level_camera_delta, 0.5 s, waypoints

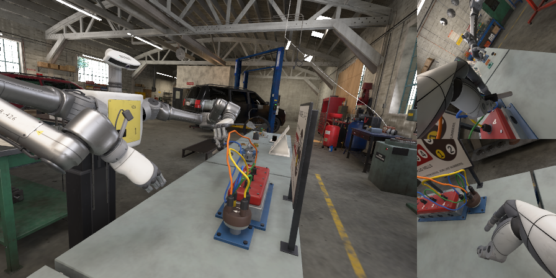R -146 237 582, 6 59 81, 83 42 -37, 22, tips 14 24 134, 17 78 135, 7 47 80, -11 43 71. L 74 204 943, 10 91 -39, 57 27 78, 2, tips 16 -37 133, 19 -62 135, 7 -49 68, -11 -47 60. Base. Camera 461, 1 18 98, 100 -8 0

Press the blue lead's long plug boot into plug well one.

R500500500500500500501t500500500i500500500m500500500r500500500 L654531610472534452498t504471487i504529485m500500500r500501500 B500500500
